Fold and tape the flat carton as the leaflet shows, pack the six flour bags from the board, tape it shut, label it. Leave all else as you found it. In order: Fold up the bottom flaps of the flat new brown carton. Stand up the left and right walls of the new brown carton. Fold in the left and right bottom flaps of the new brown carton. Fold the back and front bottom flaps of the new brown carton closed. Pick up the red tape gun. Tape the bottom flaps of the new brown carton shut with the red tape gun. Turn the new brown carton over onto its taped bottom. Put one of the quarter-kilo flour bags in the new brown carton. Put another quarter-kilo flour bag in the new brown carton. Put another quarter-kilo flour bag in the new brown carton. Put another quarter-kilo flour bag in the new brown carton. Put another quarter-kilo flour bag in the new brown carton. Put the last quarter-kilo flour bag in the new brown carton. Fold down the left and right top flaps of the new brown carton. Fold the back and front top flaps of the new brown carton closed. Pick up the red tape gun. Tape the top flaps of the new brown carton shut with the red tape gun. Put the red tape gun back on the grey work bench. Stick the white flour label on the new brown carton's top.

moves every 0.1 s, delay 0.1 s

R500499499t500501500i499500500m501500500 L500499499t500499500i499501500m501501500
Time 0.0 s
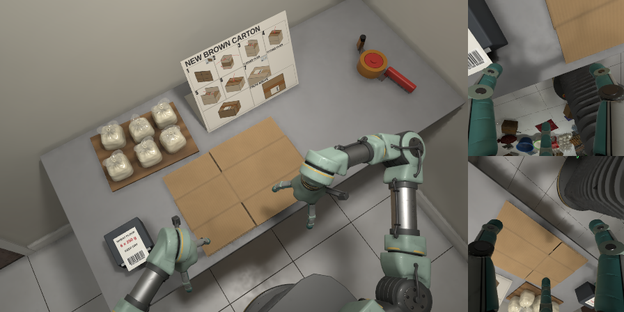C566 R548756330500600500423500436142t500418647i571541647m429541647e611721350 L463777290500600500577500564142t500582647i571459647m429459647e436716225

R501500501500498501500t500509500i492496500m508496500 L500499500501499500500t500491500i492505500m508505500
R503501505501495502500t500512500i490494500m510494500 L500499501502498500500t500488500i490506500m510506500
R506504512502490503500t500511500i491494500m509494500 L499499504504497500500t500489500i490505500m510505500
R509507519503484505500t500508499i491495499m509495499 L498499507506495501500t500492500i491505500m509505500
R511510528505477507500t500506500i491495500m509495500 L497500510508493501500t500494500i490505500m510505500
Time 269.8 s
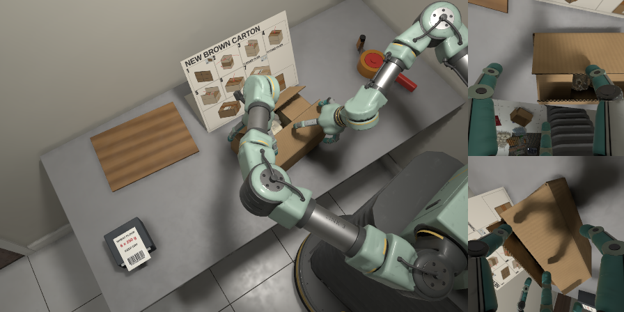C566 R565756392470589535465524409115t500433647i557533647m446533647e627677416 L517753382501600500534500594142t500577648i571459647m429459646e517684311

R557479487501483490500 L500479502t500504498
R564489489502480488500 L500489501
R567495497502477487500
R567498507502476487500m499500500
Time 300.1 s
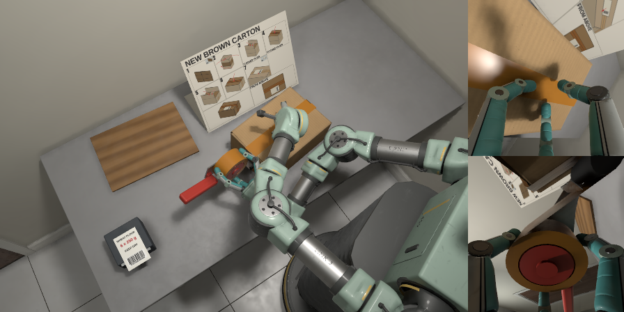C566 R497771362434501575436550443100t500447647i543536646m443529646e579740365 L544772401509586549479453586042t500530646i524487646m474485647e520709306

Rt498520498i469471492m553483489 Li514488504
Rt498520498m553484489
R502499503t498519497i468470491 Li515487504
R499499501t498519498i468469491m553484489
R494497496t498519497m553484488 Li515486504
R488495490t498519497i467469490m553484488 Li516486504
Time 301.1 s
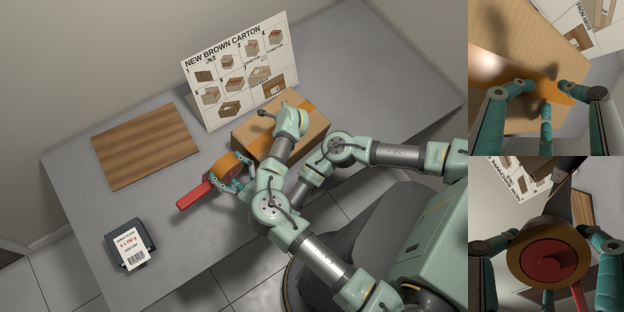C566 R492769358434500575436552444099t500445647i556526646m456535646e576738359 L544771402509587549479454586043t500530646i525486647m474485647e521708306

R492451491501500498500t498522498i452484491m540474488e489472503 L500469499
R500450497501500498500t498522498i452485491m539474489e493472512 L500453498
R509457505t499522498i452486491m538474489 L500437496i497503500
R516465512t499522498i452486491 L499429494502500500500t500502500i495506498m499499500
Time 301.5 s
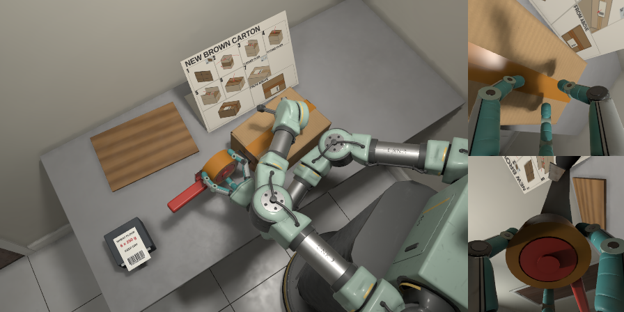C566 R488756355434501575438555444099t500444647i556526646m456534646e572731358 L544765402510588546478457588056t500530646i540473649m474485647e521703307

R523476518t499522498m539475489 L496425492503500501500t500499500i495506497m503502499
R528485523500500501500t499522498i453486491m539475489 L493425490503500501500t500504500i493506498m497498500
R531492526500500502500 L487427486t500505500i496503499m496497500
R533496528499500502500e523505536 L482430481501500500500t500504500i497503499m496498500
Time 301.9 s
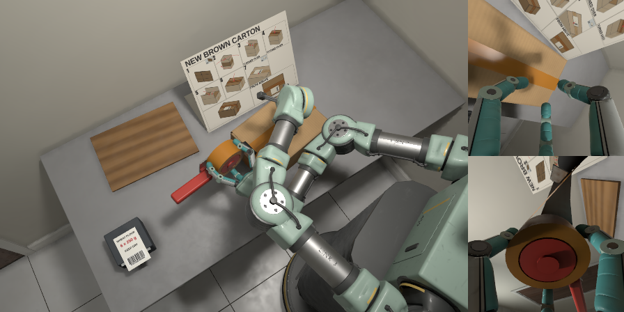C566 R494748359434501575438556444099t500444647i554527646m454532646e576729367 L542743400509587548478455586050t500531646i533480647m474485646e518690303

R533497528499500503500t499522498i453486490m540475489e523504534 L475435475t500506500i503499500m494497500
R532496527498501503500e524503533 L469439469t500502500i501500500m498499500
R531495525498501503500e524502531 L464443465t500507500i506496500m493496500
R531494525498501503500e524501529 L461446462t500502500i502499500m498499500
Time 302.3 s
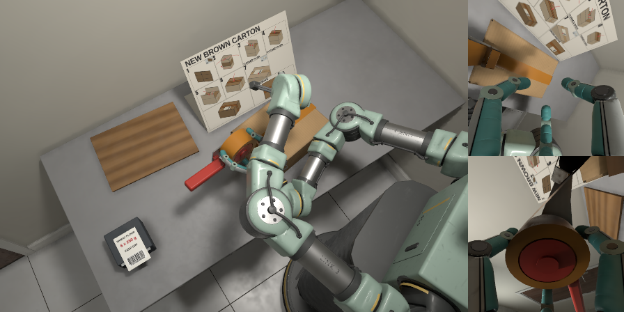C566 R503747368434501575437554444099t500444647i553528647m452532647e583731378 L535723394509587549478454586058t500537646i532481647m468482647e515678296

R532493526497500504500t499522498i454486490m540475489 L459452460500501498500t500509500i508495500m492495500
R533492527496500505500 L457459458500501497500t500502500i502499500m498499500
R536490530494500507500 L453471456500502495500t500509500i508495500m492495500
R538488532493500508500 L450483454500502493500t500501500i502499500m498499500
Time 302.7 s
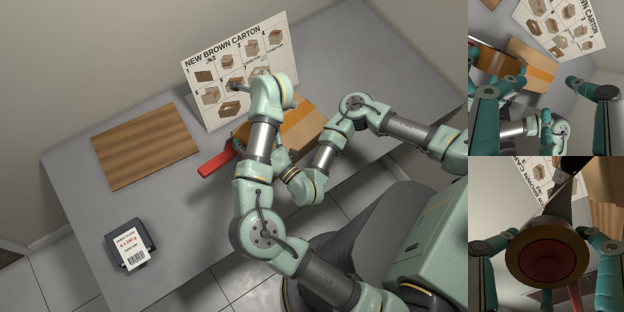C566 R513746376434501575435550442099t500444647i551529647m451531647e592732388 L522707382511586549478454586071t500544646i538478647m462478647e510670284

R541486534492500510500e540492537 L448492453500502491500t500508500i507496500m493496500
R543485536491499510500e544487538 L449498454500503490500
R547485538491496508500e551476542 L456501460500503491500t500505500
R551488540492493505500t499522498i455486490m542475489e560464546 L465502467499502492500
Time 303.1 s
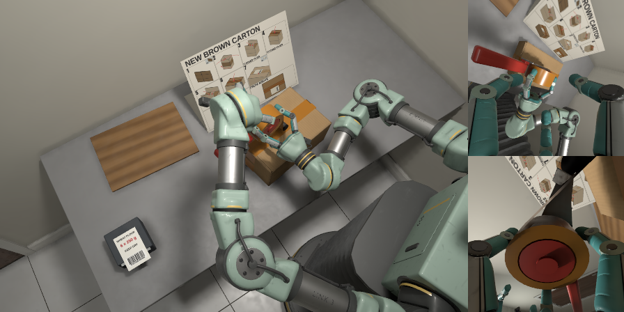C566 R524743386433501574432539438099t500444647i551529647m451530647e604731399 L506704369519585549476456586085t500551646i544475647m457475647e504671272

R556490543494490502500e569450547 L477502477
R560493545495487498500e580439544 L488500486499501497500
R563496546497486495500e588436536
R565497545499486492500e601445526 L500499497
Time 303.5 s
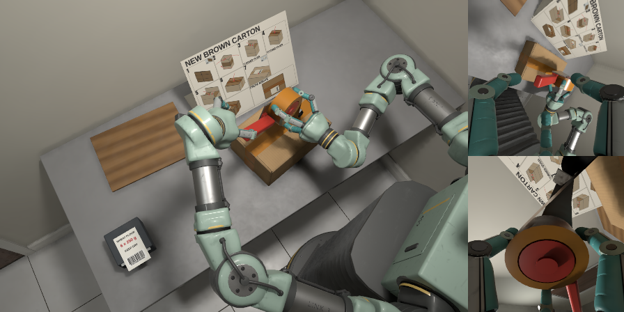C566 R540740399426503568437532429099t500444647i550530647m450530647e624718413 L497704360526584548475458587088t500552646i545474647m455474647e502674266

R565498544502487491500e613462514
R564498543505488490500e621479501
R564498543508489490500e621492487
R563498542511490489500e616495477
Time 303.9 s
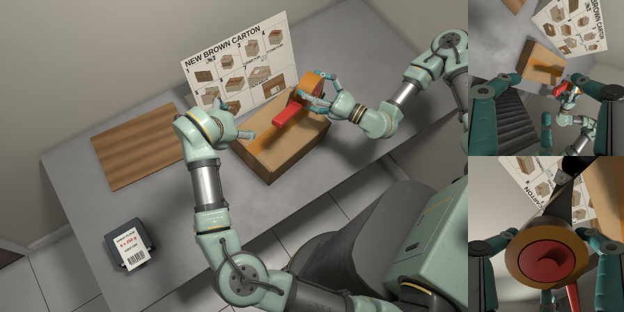C566 R559740413418510557450537422099t500444647i550530647m450530647e657704419 L497704360526584547475458588088t500552646i545474647m455474647e502674266

R563497543514491489500e605497468 L500499498
R563498543516491488500e594498462
R563501543519490487500
R562504542521490485500
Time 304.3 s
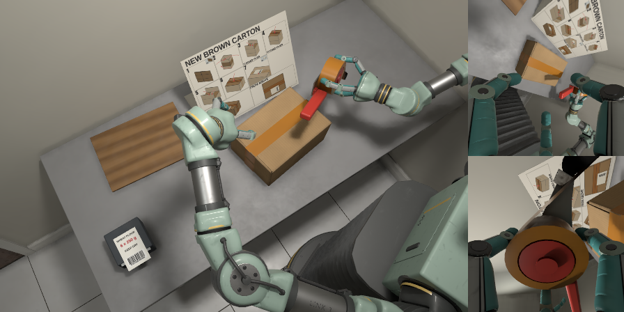C566 R579740427414513550463552423099t500444647i550530647m449530647e692703411 L497704360526584547475458587088t500552646i545474647m455474647e502674266

R559511539522488482500
R555516537522487479500t499522498m543477488e542507467
R548521532520487476500e529510474
R540525527517487475500
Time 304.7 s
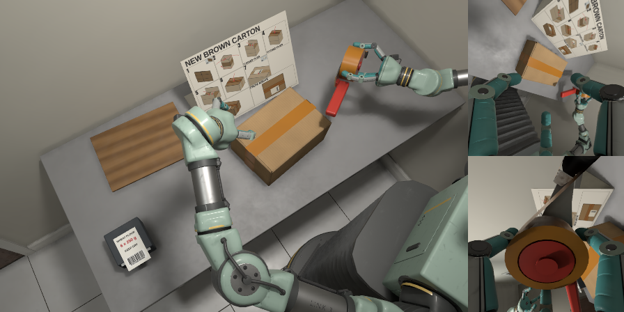C566 R597743439411517543483574434099t500444647i550530647m449530647e712704398 L497704360526584547475458587088t500552646i545474647m455474647e502674267

R534526523515487475500
R531529521513486474500
R532532522512484471500
R531532522511482469500e489491512
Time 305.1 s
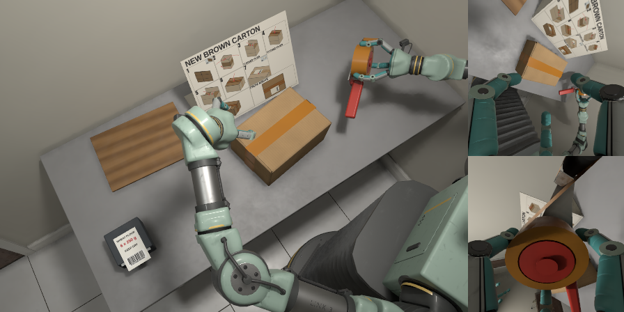C566 R608752448413534535513585449099t500444647i549531647m449530647e717709392 L497704360526584547475458588088t500552646i545474647m455474647e502674267

R530531521510481468500t499521497i458484490m545478488e482479520
R528529520508480467500t499521498e477477523
R525527519506480467500t499521498
R524525518505480466500t499521498
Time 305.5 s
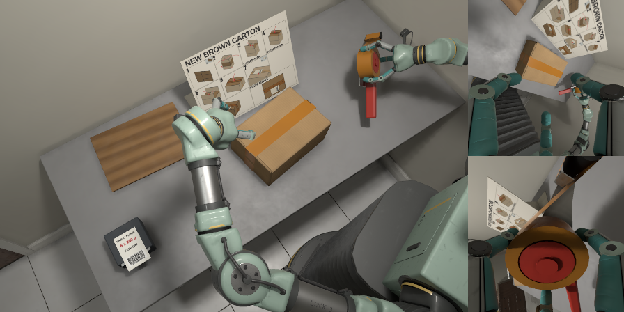C566 R618763454423559523549579464099t500445647i549531647m449530646e714706396 L497705360526584547475458588088t500552646i545474647m455474647e502674267

R522523517503480466500t499521498
R521521516501481465500t499521498i458483491
R519520515500482465500t499521498
R517518514499483464500t499521498
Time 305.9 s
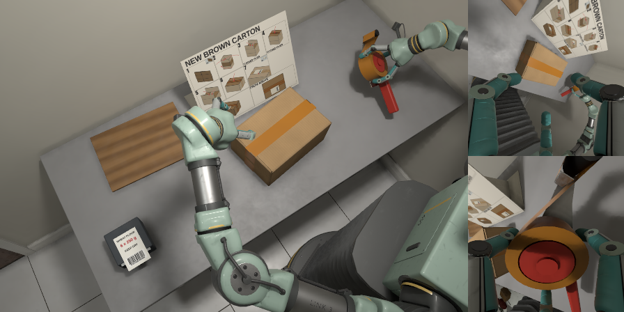C566 R626772460444582511580557481099t500445647i549531647m449530647e705702403 L497705360526584547475458588088t500552646i545474647m455474647e502674267

R515517512499483464500t499521498
R513515511499485466500t499521498
R511512509499487470500t499521498m545479489
R509509506499490476500t498521498i459483491
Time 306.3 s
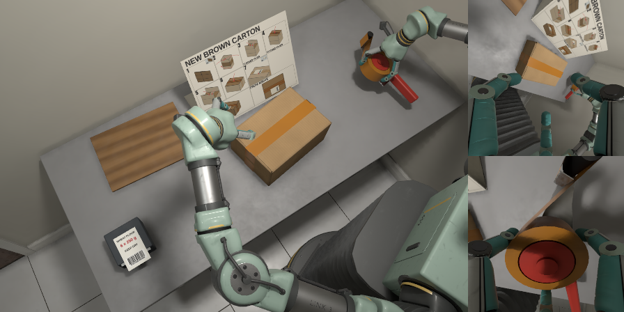C566 R631779464477597503597523497099t500444647i549531647m449530647e690699412 L496705360526584547475458588088t500552646i545474647m455474647e502674266

R507505504499493483500t498521498
Rt498521498
R503499500500498495500t498521498
Rt498521498
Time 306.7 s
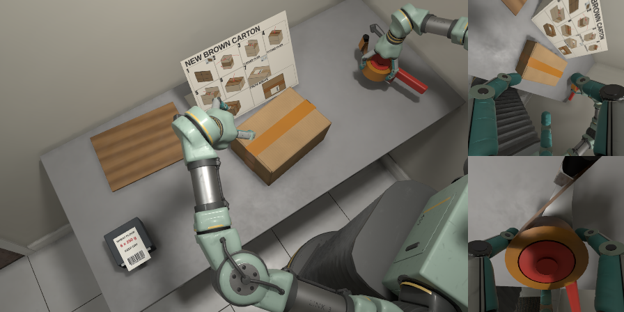C566 R634783466498600500600502506099t500444647i549530647m449530647e679698415 L496705360526584547475458588088t500552646i545474647m455474647e502674266

R501497498t498521498
Rt498521498
Rt498521498m546479488
Rt498521498i459483491
Rt498521498
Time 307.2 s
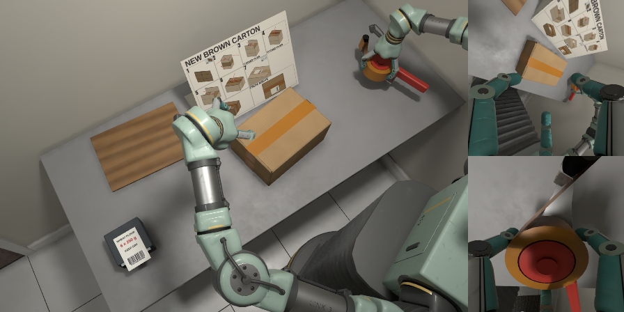C566 R635783466499600500600501507099t500444647i549530647m449530647e678698416 L496705360526584547475458588088t500552646i545474647m455474647e502674266

Rt498521498
R500497498t498521498
Rt498521498m546480488
Rt498521498
Rt498521498i459483491
Rt498521498m546479488
Rt498521498
Rt498521498
Rt498521498 B502496500
Rt498521498 B508485500
R500497499t498521498 B515471501
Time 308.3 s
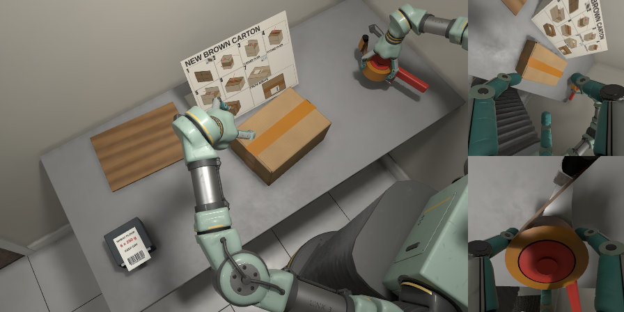C566 R635783467499600500600501507099t500444647i550530647m449531647e678698416 L497704360526584547475458587088t500552646i545474647m455474647e502674267

Rt498521498 B520463501
Rt498521498 B521462500
R502501503t498521498 B516471500
Rt498521498 B508486500
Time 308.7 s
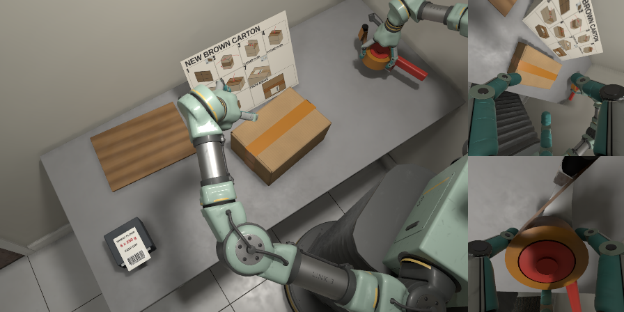C566 R637783482499600500600501507099t500444647i550530647m449531647e680698431 L499705376526584547475459588088t500552646i545474647m455474647e504674283

Rt498521498
Rt498521498i459483491
Rt498521498
Rt498521498
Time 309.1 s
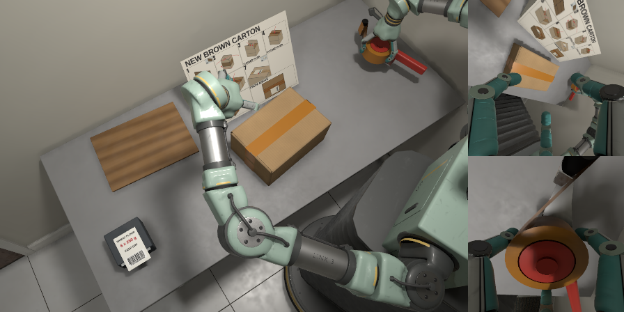C566 R637782485499600500600501507099t500444647i550530647m449531647e683697435 L499704378526584548475458587088t500552646i545474647m455474647e504674283

Rt498521498 L504503512499500500500
Rt498521498
Rt498521498 L502499501
Rt498521498
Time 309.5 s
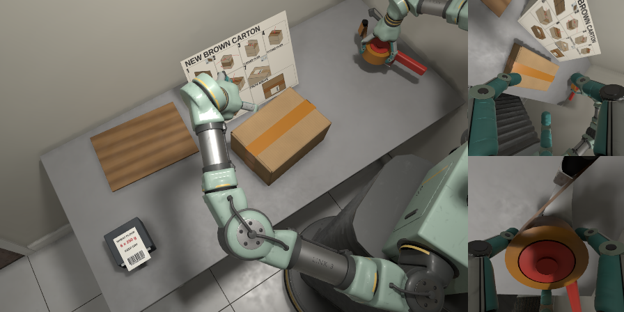C566 R637784486499600500600501507099t500444647i550530647m449531647e681698435 L500705380526584547475459588088t500552646i545474647m455474647e505674286

Rt498521498
Rt498521498
Rt498521498
Rt498521498
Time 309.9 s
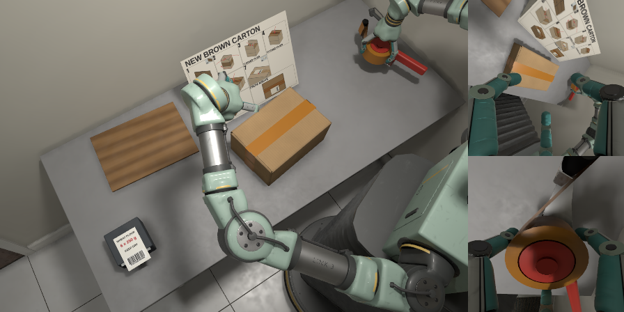C566 R637782485499600500600501507099t500444647i550530647m449531647e682698435 L500704378526584548475458587088t500552646i545474647m455474647e505674285

Rt498521498
Rt498521498
R501500497t498521498
R501506497t498521498
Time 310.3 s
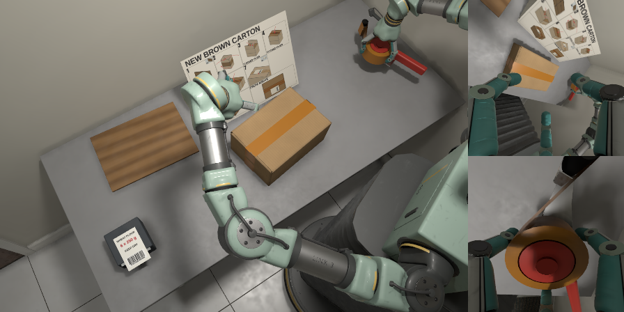C566 R637783486499600500600501507099t500444647i550530647m449531647e681698435 L500705380526584547475458587088t500552646i545474647m455474647e505674286

R502519498500500499500t498521498 L500498496
R502530500t498521498
R502539501t498521498
R501542501t498521498
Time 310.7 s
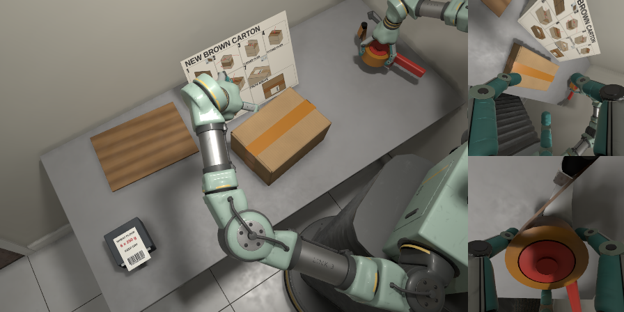C566 R638788486500600500600500507099t500444647i550530647m449531647e679700436 L500704379526584548475458587088t500552646i545474647m455474647e505674285

R501537499t498521498
R501529498t498521498m547479487
R501519498t498521498
R500512498t499515500i469486496m536483494
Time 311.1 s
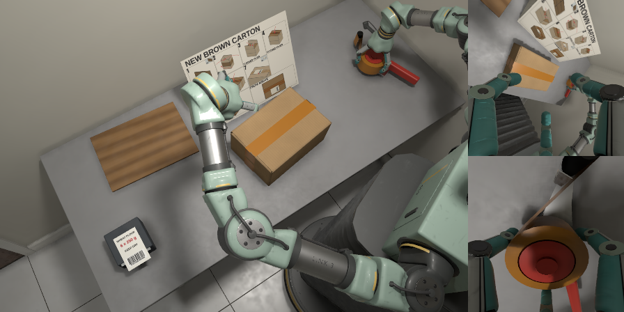C566 R638801486500600499600500507099t500444647i550530647m449531647e675706437 L499705379526584548475458587088t500552646i545474647m455474647e505674285

Rt499505500i489496500m513494500
Rt500499500i500501500m499500500
Rt500498500i501502500m498501500
Rt500497500i502502500m497502500
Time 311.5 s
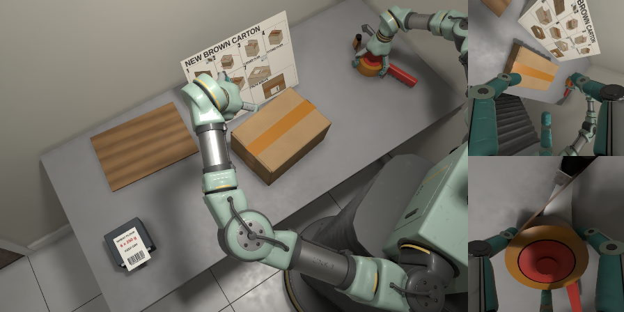C566 R638804486500600500600500507102t500443647i551530647m448531646e673708437 L500704379526584548475458587088t500552646i545474647m455474647e505674285

Rt500496500i503502500m497502500
Rt500488500i511506500m490505500
Rt500487499i510505500
hold
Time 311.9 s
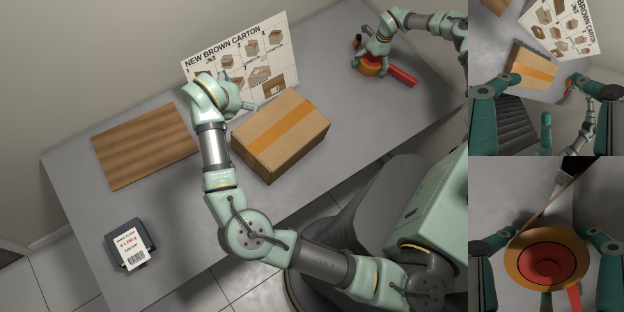C566 R638805486500600500600500507114t500436647i556533647m443534647e673708437 L500705379526584548475458587088t500552646i545474647m455474647e505674285

hold
Rt500499500m499500500
hold
hold
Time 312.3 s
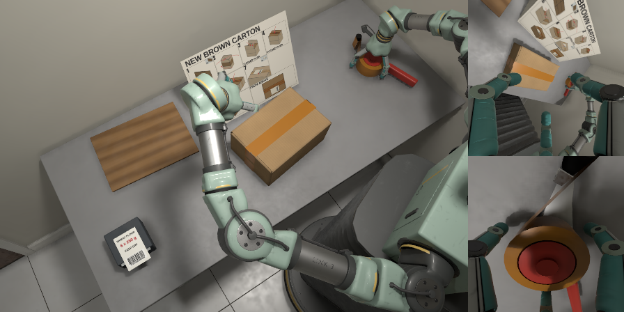C566 R638805486500600500600500507130t500427646i563537647m437537647e673708437 L499704379526584548475458587088t500552646i545474647m455474647e505674285

hold
R500494498
R500489498
R501479498
R501469498t500505500i497498500m504498500
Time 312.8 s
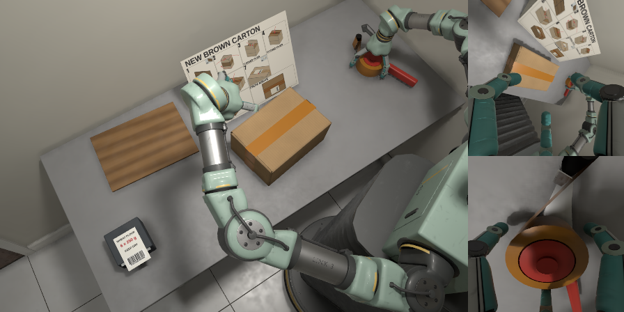C566 R638803486500600500600500507130t500427647i563537647m437537647e673708437 L500704379526584548475458587088t500552646i545474647m455474647e505674285

R500457497501499501500t500513500i490494500m510494500
R497448495501499504500m510494500
R492446491502497509500t500508500i491494500m510494500
R489450487503496513500t500504500i490494500m510494500
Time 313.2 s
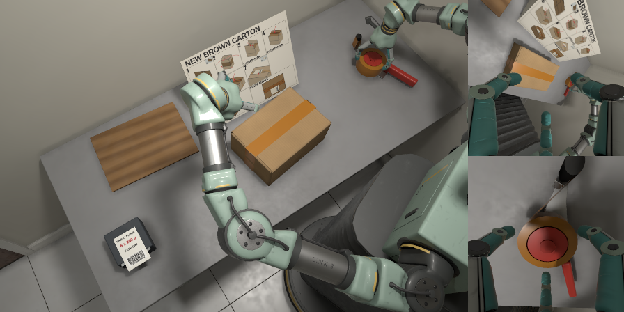C566 R637791486498600501600502508108t500439647i554531647m446531647e679702436 L500704379526584548475458587088t500552646i545474647m455474647e505674285

R490464488503496512500t500503500i490494500m510494500
Rt500505500i490494500m510494500e516501495
R497490496t500507500i490494500m510494500
Rt500509500i490494500m510494500e501510500 Le501502505
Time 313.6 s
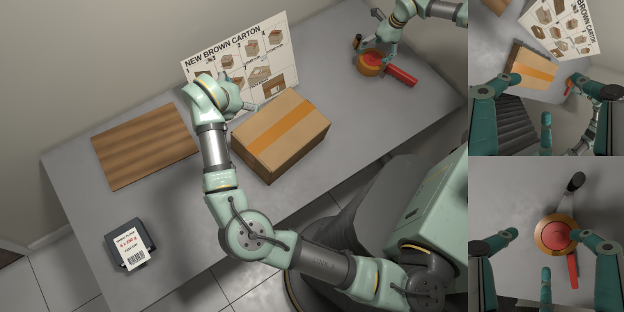C566 R634780483487599504599513512087t500444647i543524647m458525647e689699433 L500704379526584548475458587088t500552646i545474647m455474647e505674285

Rt500509500i491495500m509495500
Rt500510500i495497500m504497500e500512500 Le500500503
Rt500512500i497498500m503498500
Rt500504500i494496499m506496499e499513499
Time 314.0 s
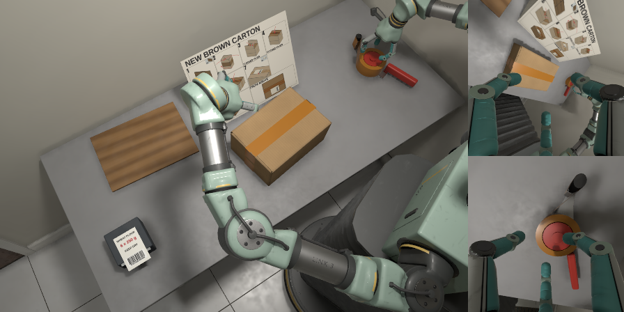C566 R634780483486599503598513512065t500456647i533519647m466519647e690702432 L499704379526584548475458587088t500552646i545474647m455474647e505674286

R497495494501499505500t500502500i497499500m502499500
R488488486503496515500t500508500i495498500m508496500
R478480477506493525500t500512500i496498500m504498500
R470474469509491532500t500512500i495497500m504498500
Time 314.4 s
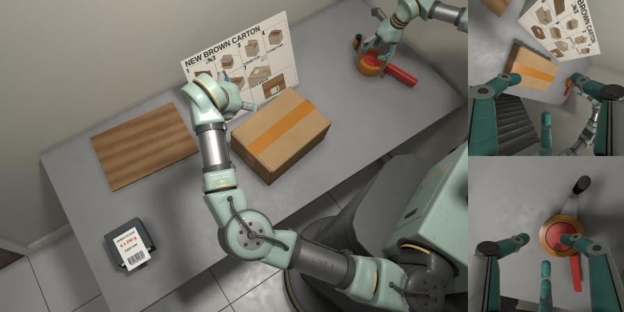C566 R632779481479598504597520514052t500464647i529517647m472516647e693704431 L499705379526584548475458587088t500552646i545474647m455474647e505674285

R464471463510491536500t500505500i496497500m504498500
R459469460510492537500t500505498i493496498m508495498
R455468457510493537500t500514494i482489492m519489492
R452467456509495536500t500503499i497498499m502498499
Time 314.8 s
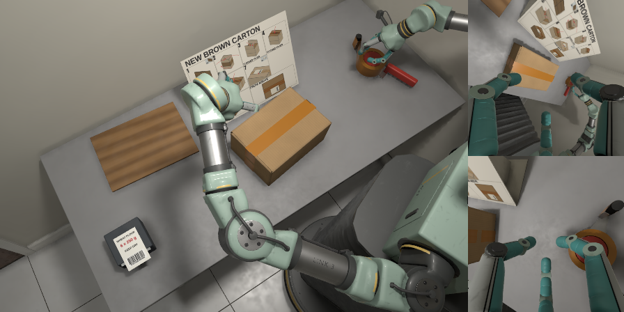C566 R620771471445583510582551527034t500474646i522513646m479512646e705702424 L500704379526584548475458587088t500552646i545474647m455474647e505674285

R450468454508496535500t500496502i504503502m495503502
R449469453507498534500
R450472453505500531500i505503502
R453476455502501527500m498501501
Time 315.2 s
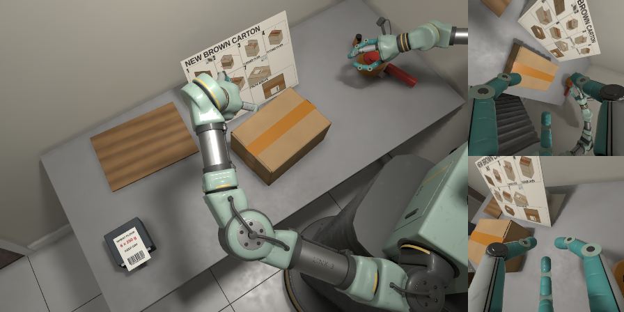C566 R604761458419557514558574536035t500474646i522513646m478512646e711701421 L499704379526584548475458587088t500552646i545474647m455474647e505674286

R454481457500501524500
R452485456498502522500
R448490453497503521500
R445495450495505520500
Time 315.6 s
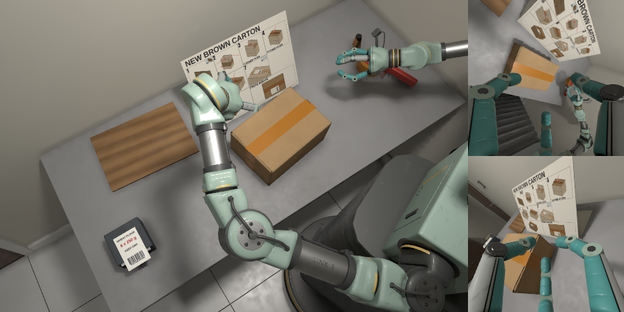C566 R589755445407534515537586535037t500473646i523513646m477513646e707703423 L500704379526584548475458587088t500552646i545474647m455474647e505674286

R443498449494506519500
R442499448493508519500e436539523
R442499448492509518500e427544519
R442500448491512518500
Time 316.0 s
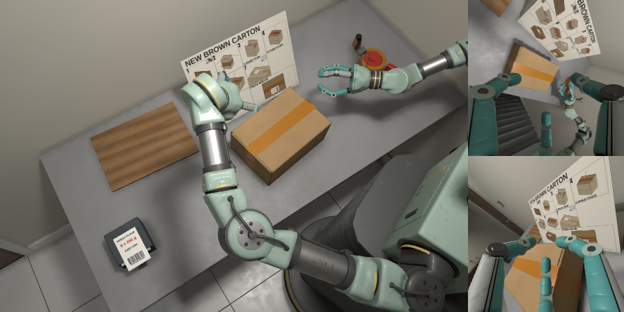C566 R571754431403515519520594527037t500473646i523513646m477513647e693712430 L500704379526584548475458587088t500552646i545474647m455474647e505674286

R442500447490514517500
R441500447490517516500
R441499446489519515500
R441499446488523513500
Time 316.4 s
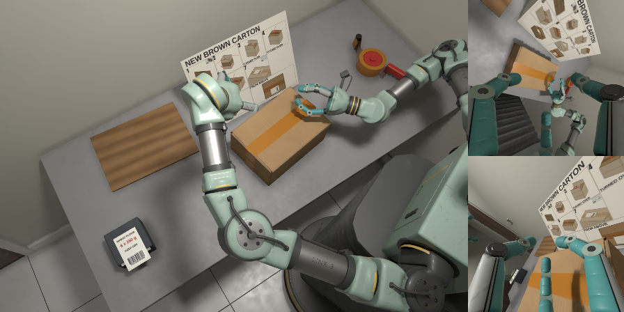C566 R552754415405500532506599515037t500473646i523513646m477513647e668729433 L499704379526584548475458587088t500552646i545474647m455474647e505674286

R442499446487526511500
R443498447487530507500e397579418
R444498448487533503500e398568401
R447497451487535498500e400552388
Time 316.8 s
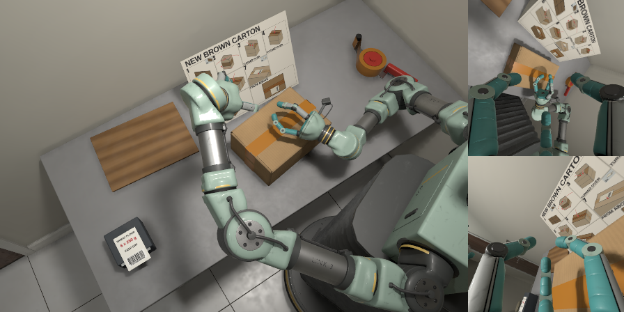C566 R534753401418496557496600502037t500473646i523513646m477513647e638755418 L499704379526584548475458587088t500552646i545474647m455474647e505674286

R451497454487535493500
R457497460488533489500
R464497465489530487500
R472497473491523488500
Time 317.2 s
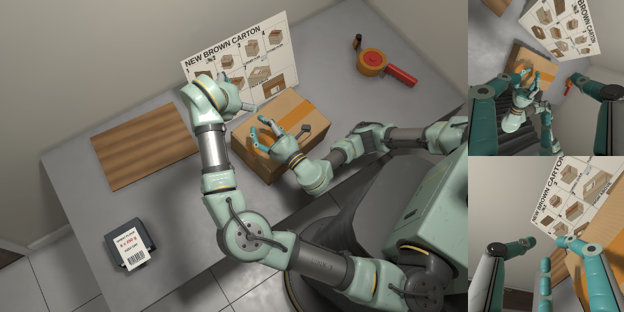C566 R519753388443510582501599489037t500473646i523513646m477513647e609769384 L499705378526584548475458587088t500552646i545474647m455474647e505674285

R481497480494517491500
R489498488496510494500
hold
hold
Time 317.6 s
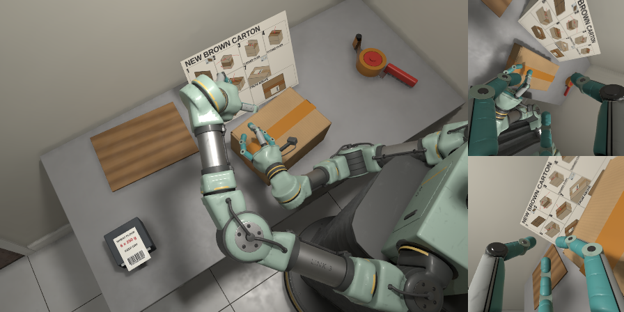C566 R513754382461520590508598481037t500473646i523513646m477513647e594766362 L499704378526584548475458587088t500552646i545474647m455474647e505674286

R501498500
hold
hold
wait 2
R503499502
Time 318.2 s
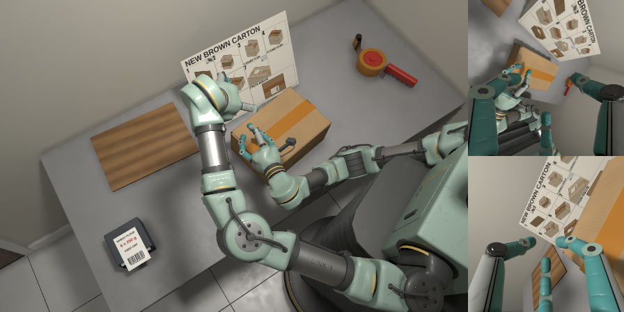C566 R512753382462521590508598481037t500473646i523513646m477513647e593765360 L499704378526584548475458587088t500552646i545474647m455474647e505674286

hold
R503499502
hold
hold
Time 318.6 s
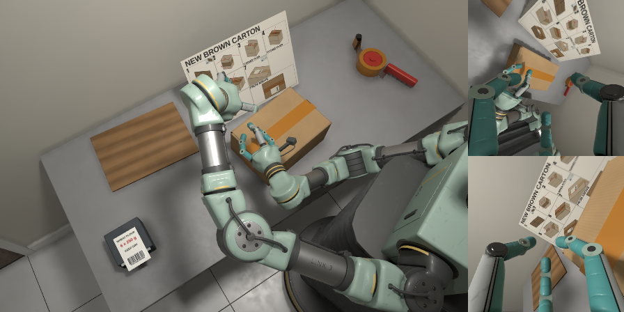C566 R513753382462521590508598481037t500473646i523513646m477513647e594765361 L499704378526584548475458587088t500552646i545474647m455474647e505674286

hold
Re497496505
Re495493510
Re493490514
Re493489515
hold
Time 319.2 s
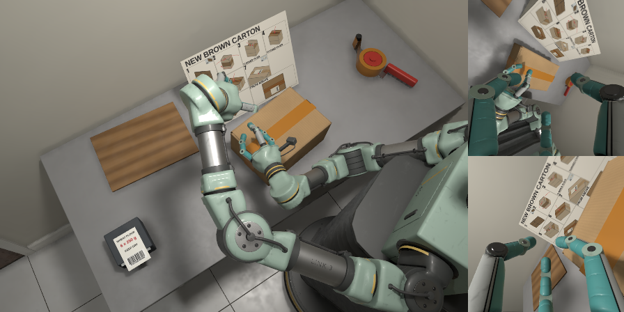C566 R513753382462521590508598481037t500473646i523513646m477513647e593764363 L499704378526584548475458587088t500552646i545474647m455474647e505674286

hold
hold
hold
hold
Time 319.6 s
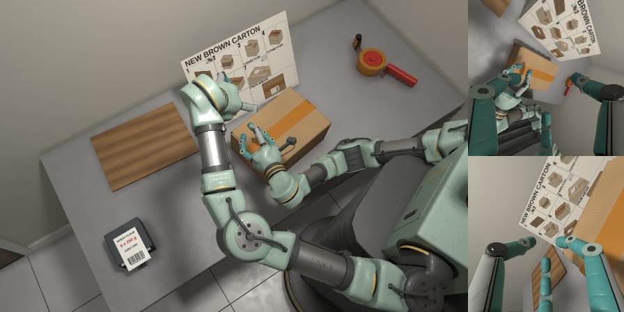C566 R513754382462521590508598481037t500473646i523513646m477513647e592763365 L499704378526584548475458587088t500552646i545474647m455474647e505674286

hold
B500504501
B500511503
B501519504
B502527506
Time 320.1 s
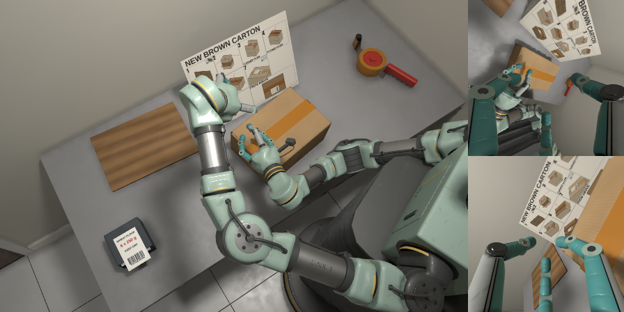C566 R511754381461521590508598480037t500473646i523513646m477513647e591762364 L498704377526584548475458587088t500552646i545474647m455474647e504674284

B502535507
B502542509
B502548510
B502553512
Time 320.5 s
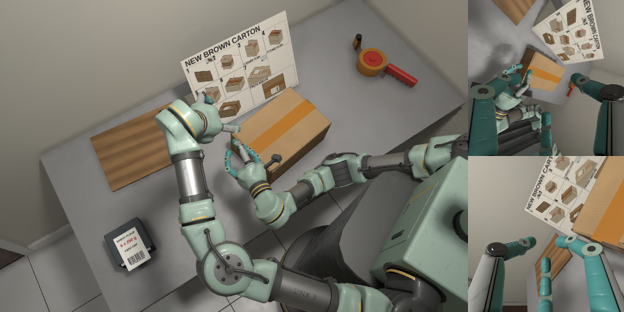C566 R499754366459521589509598481037t500473646i523513646m477513647e580762353 L485705362525584548472458587088t500552646i545474647m455474647e495674271

B502558513
B503562514
B503564514
B503565514
